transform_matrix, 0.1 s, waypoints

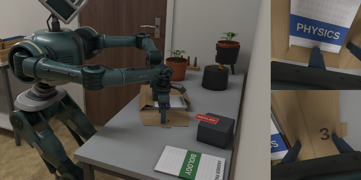R 567 11 14, 1 0 -100, 39 -92 0, 90. L 481 139 36, 2 -1 -100, 38 -93 2, 0. Base. Camera 875 -1000 569, -37 85 -38, 92 40 1
right matrix: 0.920 0.391 0.010 0.567 0.391 -0.920 0.004 0.011 0.011 0.000 -1.000 0.014; gripper: 0.090
left matrix: 0.926 0.378 0.020 0.481 0.378 -0.926 -0.009 0.139 0.015 0.016 -1.000 0.036; gripper: 0.000
base: 0.000 0.000 0.000

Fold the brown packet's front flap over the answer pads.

right matrix: 0.919 0.394 0.006 0.567 0.394 -0.919 0.002 0.011 0.006 0.000 -1.000 0.001
left matrix: 0.928 0.373 0.016 0.454 0.373 -0.928 -0.008 0.127 0.011 0.014 -1.000 0.035
